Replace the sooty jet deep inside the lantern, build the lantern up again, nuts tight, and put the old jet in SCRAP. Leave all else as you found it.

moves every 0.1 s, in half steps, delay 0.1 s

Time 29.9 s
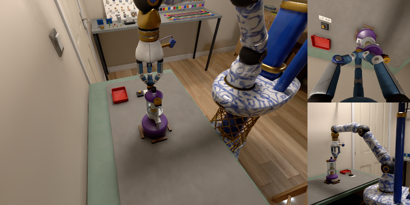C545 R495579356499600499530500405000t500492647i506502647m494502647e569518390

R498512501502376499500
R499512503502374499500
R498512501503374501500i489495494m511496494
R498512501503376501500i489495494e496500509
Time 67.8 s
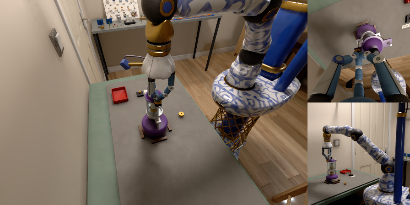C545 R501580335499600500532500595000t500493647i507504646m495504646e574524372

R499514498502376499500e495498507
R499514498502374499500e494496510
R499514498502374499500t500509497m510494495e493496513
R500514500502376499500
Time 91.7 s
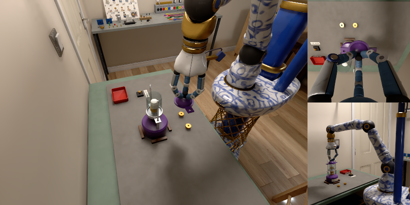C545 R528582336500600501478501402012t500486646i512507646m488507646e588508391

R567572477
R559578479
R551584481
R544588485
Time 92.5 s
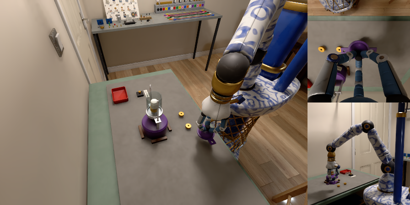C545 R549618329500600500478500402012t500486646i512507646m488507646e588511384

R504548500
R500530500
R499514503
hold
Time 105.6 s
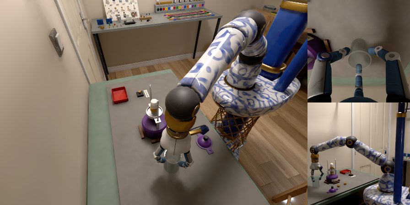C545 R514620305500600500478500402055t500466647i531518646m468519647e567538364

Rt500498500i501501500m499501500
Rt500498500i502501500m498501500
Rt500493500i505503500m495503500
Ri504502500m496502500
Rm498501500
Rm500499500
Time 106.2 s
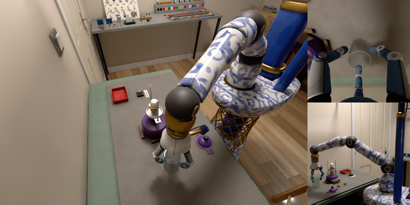C545 R514620305500600500478500402066t500460647i535520646m464521647e567538364

Rm501499500
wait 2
R500482500
R500464500
R501446502
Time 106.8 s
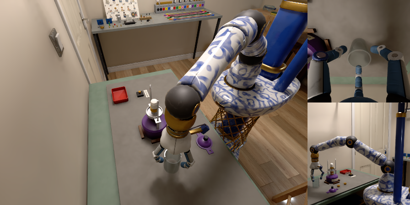C545 R514617305500600500478500402066t500459647i535521646m464520647e567537364

R502432504
R501416511
R502404520
R500402534
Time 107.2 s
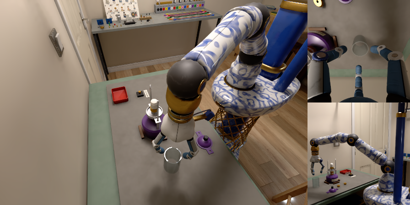C545 R514600307500600500478500402066t500459647i535521646m464520647e569533367

R502406549
R499418564
R498432579
R490450590
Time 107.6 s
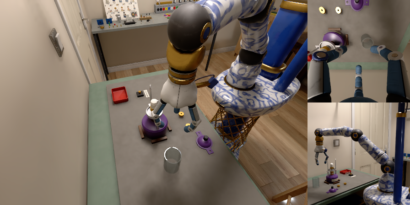C545 R513582320500600500478500402066t500459647i535521646m464520647e572522376

R483466598
R472486595
R463502586
R456518565
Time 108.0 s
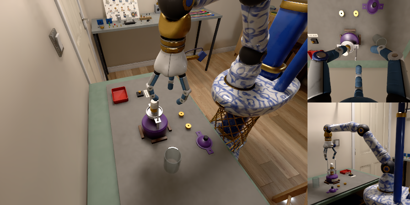C545 R508578339500600500478500402066t500459647i535521646m464520647e574516387

R453530544
R458542523
R468552508500502500500
R483556502
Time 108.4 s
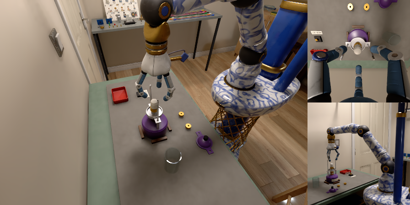C545 R499586345500600500478500402066t500459647i535521646m464520647e568519388

R496558500
R500556500
R500552500
R500540500
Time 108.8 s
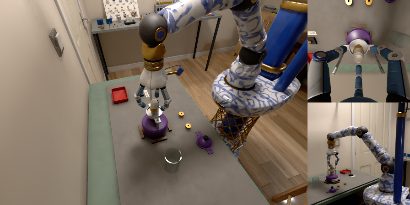C545 R498599345500600500478500403066t500459647i535521646m464520647e567521387

R500526500
R500512500
hold
hold
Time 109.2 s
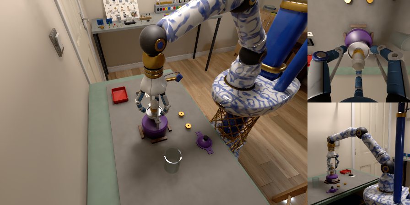C545 R498602345500600500477500403066t500459647i535521646m464520647e566521387

hold
R500500500t500506500i495497500m505497500
Rt500511500i491494500m510495500
Rt500512500i490494500m510494500
Rt500513500i490494500m511494500
Rt500512500i490494500m510494500
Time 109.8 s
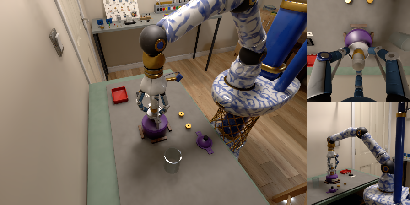C545 R498602345500600500477500403045t500470647i527515647m473515647e566521387

Rt500503499i497498499m503498499
Rt500507497i490494496m510494496
Rt500513494i483491492m517490492
Rt500510497i488494496m512493495
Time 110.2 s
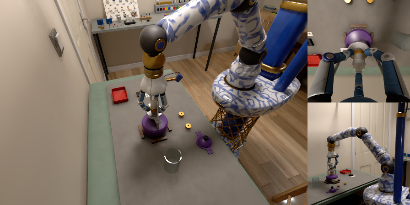C545 R498602345500600500477500403028t500478646i519511645m481511646e566521387

Rt500510496i488493495m513493494
Rt500511495i486492493m514492493
Rm515492493
Rt500512495
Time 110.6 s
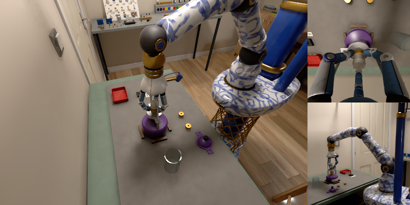C545 R498602345500600500477500403026t500480646i519510646m481511646e566521387

Ri485492492m515491492
Ri484492492m516491492
R498492501t500512495i484491492
R498482501t500513494i483491491m517490491
R501472502
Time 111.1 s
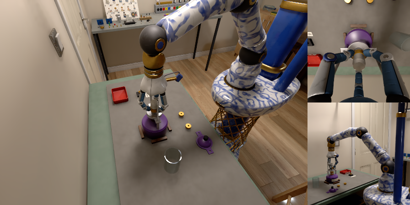C545 R498601346500600500477500403026t500480646i519510646m481511646e566521387

R503466501
R503462501t500515493i481490490m519489490
R505462502i480489489m520489489
R519462501
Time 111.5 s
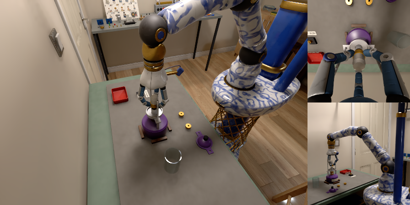C545 R498594346500600500477500403026t500480646i519510645m481511646e568520388

R539464501
R563470495
R583482484
R590496469
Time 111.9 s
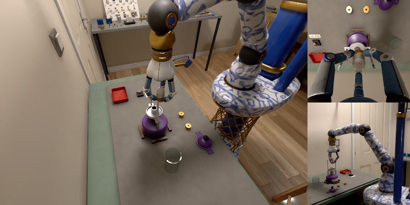C545 R508588345500600500477500403026t500480646i519510645m481511646e578512391

R589510454
R582520441
R573528430
R563538424
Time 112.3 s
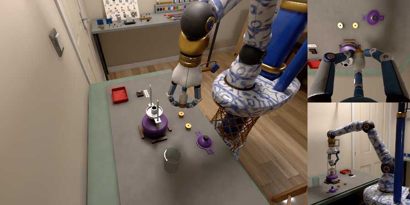C545 R527590335500600500477500403026t500480646i519510645m481511646e585509389

R554546420
R545550420
R538554420
R531562424
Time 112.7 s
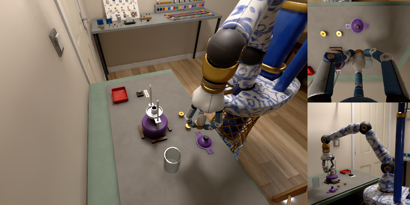C545 R538601318500600501477501403026t500480646i519510645m481511646e584514379

R526570427
R519578435
R512584443
R506584458
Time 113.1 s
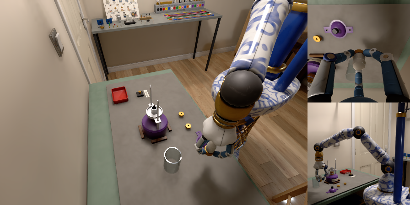C545 R544616303500600501477501403026t500480646i519510645m482511646e581524367

R503576473
R502558487
R501540497
R498522501
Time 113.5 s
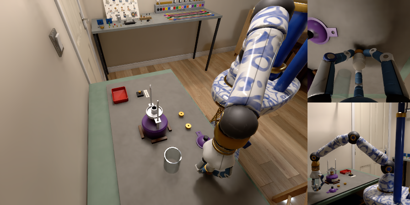C545 R545631298500600501477501403026t500480646i519510645m482511646e579530361

R498508501
hold
hold
hold
hold
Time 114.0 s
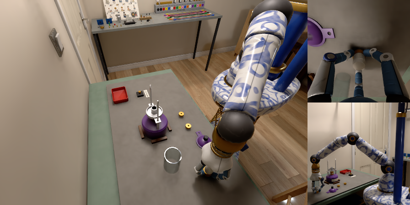C545 R545633298500600500477500403026t500480646i519510645m482511646e578531361

R500500500
R500502500
R500506500
R500506500
R501506502
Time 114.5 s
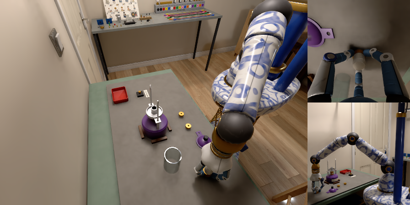C545 R545634298500600500477500403026t500480646i519510645m482511646e578531361

R501504502
hold
R500500500
hold
hold
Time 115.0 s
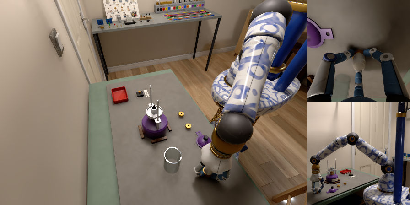C545 R545635298500600500477500403026t500480646i519510645m481511646e578531361

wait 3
Rt500509496i487494494m512493494
Rt500502499i498499499m502499499
Rt500499500i501500500m499500500
Rt500499500i501500500m499501500
Rt500498500i502501500m499501500
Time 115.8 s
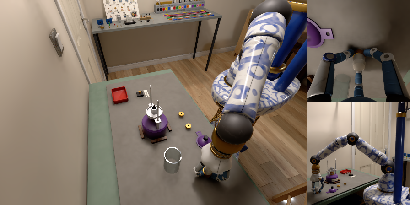C545 R545635298500600500477500403030t500478646i520511646m479512646e578531361

Rt500498500i502501500m499501500
Rt500497500i503501500m498501500
Rt500497500i502501500
Rt500497500m498501500
Ri501501500
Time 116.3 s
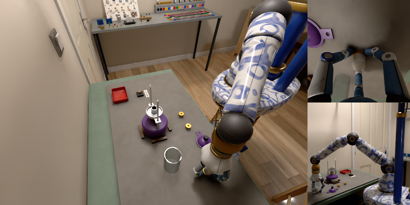C545 R545635298500600500477500403037t500473646i523513646m477513646e578531361

Rt500498501i501501501
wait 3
R500482500
R500464500
R499450503
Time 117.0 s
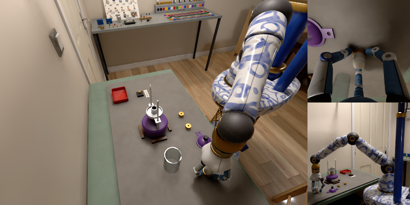C545 R545631298500600500477500403039t500472647i524514647m477514646e579530362

R499444503
R499436503
R501428506
R497416520
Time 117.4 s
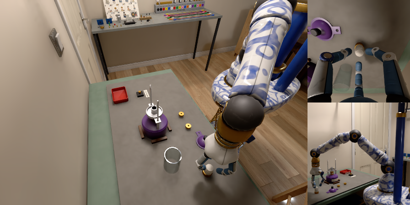C545 R544618299500600500477500403039t500472647i524514647m477514646e581525366

R492408536
R487410555
R481420570
R474432581
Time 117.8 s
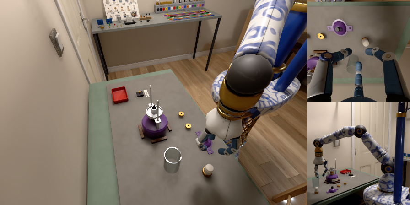C545 R542599309500600500477499403039t500472647i524514647m477514646e585515376

R465442585
R457452588
R451460589
R441468585
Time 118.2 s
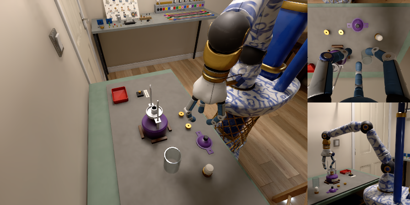C545 R533588328500600499477499403039t500472647i524514647m477514646e586509388

R432478580
R419488569
R412498560
R407514542
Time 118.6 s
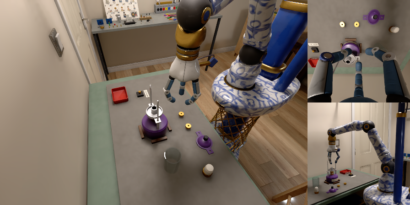C545 R516585343501600499478500403039t500472647i524514647m477514646e580511392

R410528527
R424544512
R444554501
R467558498
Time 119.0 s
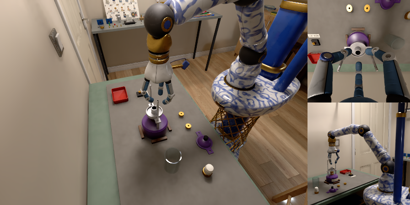C545 R500594346501600500478500403039t500472647i524514647m477514646e568519389

R487556498
R497544499
R501528497
R502512499
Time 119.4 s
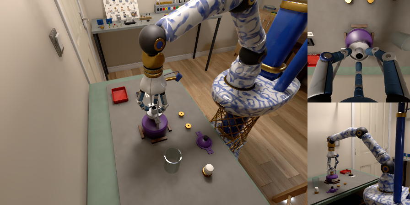C545 R498603346500600500477500403039t500472647i524514647m477514646e566522387

hold
hold
R500500500
Rt500504500i497499500m502499501
R499500498t500506500i495498500m503498501
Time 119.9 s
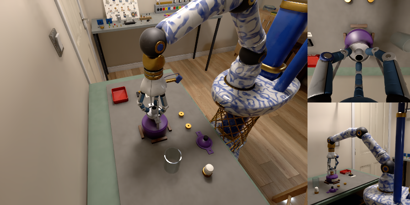C545 R498604346500600500477500403038t500473647i524513647m477513646e566521387

Rt500506500i495497500m504498500
Rt500506500i495497500m505497500
Rt500506500i495497500m505497500
Rt500506500i495497500m505497500
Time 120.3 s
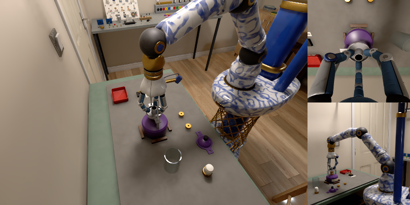C545 R498604346500600500477500403024t500481647i518510647m482511647e566522387

Rt500506500i495497500m505497500
Rt500500499i499499499m503498499
R499500498t500507496i491494495m509495495
Rt500514493i483490490m516491490
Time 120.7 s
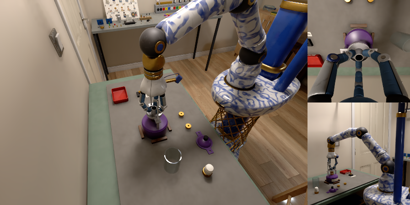C545 R498604345500600500477500403020t500482647i516509647m484509647e566522387

R500496500
R501482502m514491492
R500466500
R500452500
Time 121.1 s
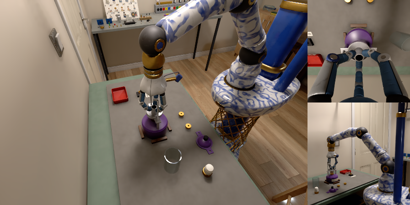C545 R498600345500600500477500403018t500484646i516509647m486509646e566521388

R500442500
R501438502t500513494i482491490m514490492
R501438502t500515492i480490488m516489490
R500440500t500517492i478488487m518488489
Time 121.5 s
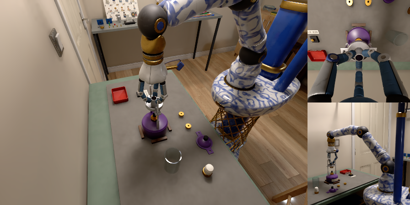C545 R498588345500600500478500403018t500484646i515509646m486509646e568520388

R500444500t500517491i478488486m519487488
R500454500
R500460500
R500464500
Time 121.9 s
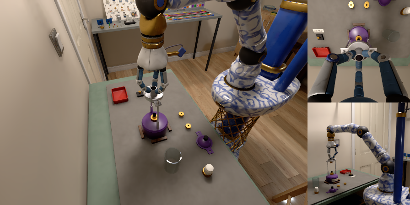C545 R498577345500600500478500403017t500484646i515509646m486509646e567520388

R500466500
R501466502
R504466503
R513474507
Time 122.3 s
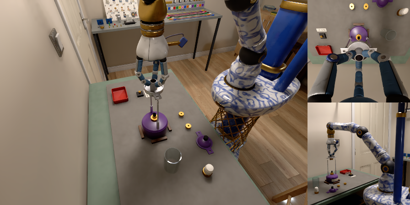C545 R498570346500600500478500403017t500484646i515509646m486509646e567520388

R524486514
R540506531
R551526547
R556548561
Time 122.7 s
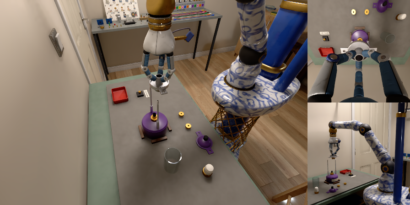C545 R506571352500600500478500403017t500484646i515509646m486509646e576512394

R553562567
R546570568
R542574568502500499500
R538576568
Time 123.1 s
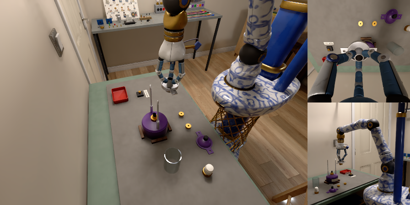C545 R516586366500600500477499403017t500484646i515509646m486509646e587505402

R533578569
R528580567
R525582566
R524582564
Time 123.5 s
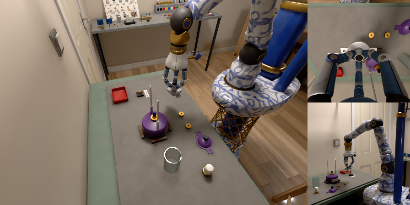C545 R522604381500600500477500403017t500484646i515509646m486509646e590504406

R522580561
R516572550
R510560538
R505540522
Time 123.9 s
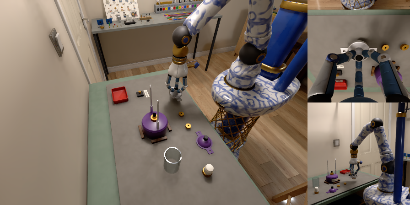C545 R525619392500600500477500403017t500484646i515509646m486509646e586505407

R503526510
R502512504
hold
hold
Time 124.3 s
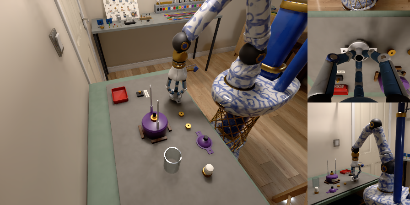C545 R526623393500600500477500403017t500484646i515509646m486509646e585505407

R500498500
hold
R500502500
R500504500
R500506500
R500506500
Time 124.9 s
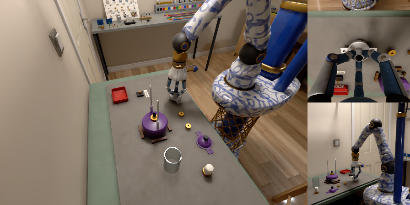C545 R526624393500600500477500403017t500484646i515509646m486509646e584506407

R500506500
R500504500
R500502500
R500498500
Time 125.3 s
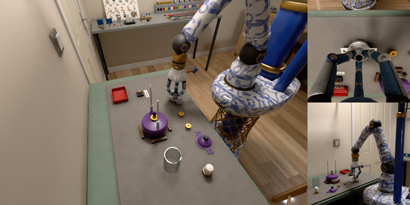C545 R526625393500600500477500403017t500484646i515509646m485509646e583506407

hold
hold
R500500500
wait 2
Rt500512495i486491493m513491493
Rt500503499i496498499m503498499
Rt500499500i501500500m499500500
Rt500499500i501501500m499501500
Rt500498499i501501499m499501499
Rt500498499i501501499m498501499
Rt500494500i504503500m496502500
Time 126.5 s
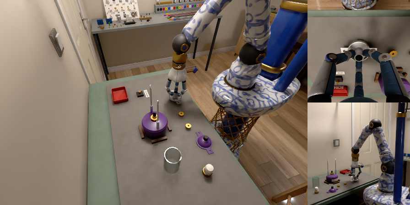C545 R526625393500600500477500403023t500481646i517510646m483510646e583506407

Rt500495500m496502500
Ri502501500
Ri501500500
hold
hold
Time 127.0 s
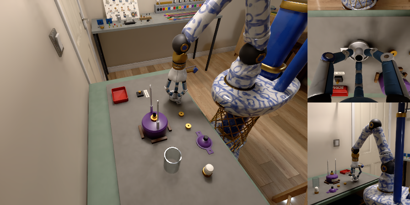C545 R526625393500600500477500403032t500476646i520512646m479512646e583506407

R500484500
R502468499
R502462492
R504464477
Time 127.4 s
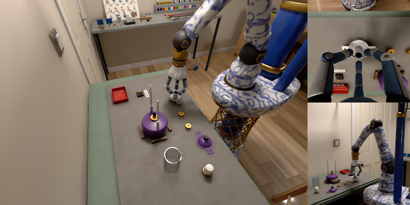C545 R526619392500600500477500403032t500476646i521512646m479512646e587504408

R504462452
R502456428
R491454414
R479456404
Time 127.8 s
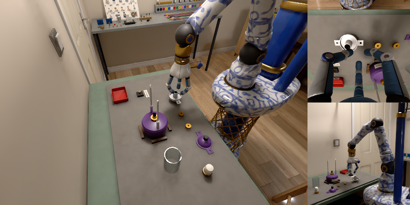C545 R526610379500600500477500403032t500476646i521512646m479512646e590504405

R465462403
R453468405
R438476413
R427482421
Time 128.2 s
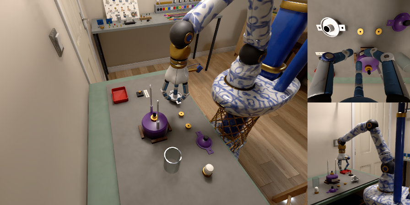C545 R516603359500600501477501403032t500476646i521512646m479512646e581509397

R423492435
R424500448
R438510466
R455518481
